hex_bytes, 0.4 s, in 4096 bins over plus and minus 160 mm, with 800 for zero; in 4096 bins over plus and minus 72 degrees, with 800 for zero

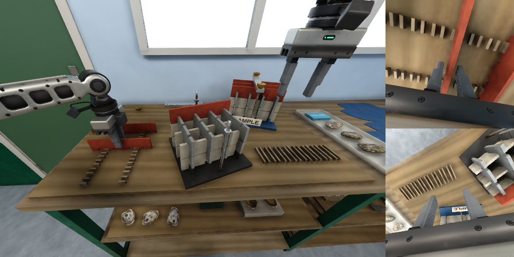R 252 108 311, 0 100 0, -99 0 15, 50. L -264 310 354, 0 100 0, -5 0 100, 24. Base. Head 10 36. Camera 1212, 0 58 81, 100 0 0

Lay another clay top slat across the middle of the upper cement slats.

8008008008008008008BE8018007F780080080FFF5800800800800800
